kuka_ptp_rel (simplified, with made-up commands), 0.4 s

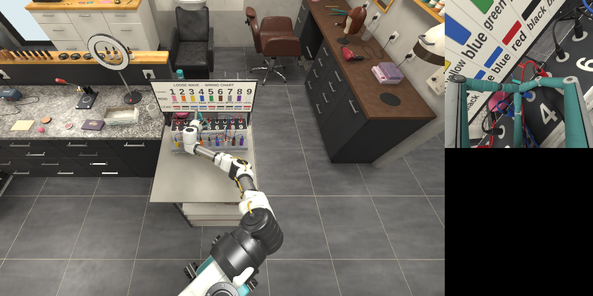R joints 44 32 -50 58 -13 -65 -104, 794 -541 1028, 56 -69 -45, -46 19 -86, 0, tips 0 -5 165, 4 2 166, -9 3 164. Torso joints 532. Base. Head -42 57. Camera 27 -55 2043, 40 -35 -85, -66 -75 0

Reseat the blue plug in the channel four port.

PTP_REL {A1 0.02, A2 0.23, A3 0.16, A4 0.57, A5 0.19, A6 -0.33, A7 -0.34}
GRIP(3.9)
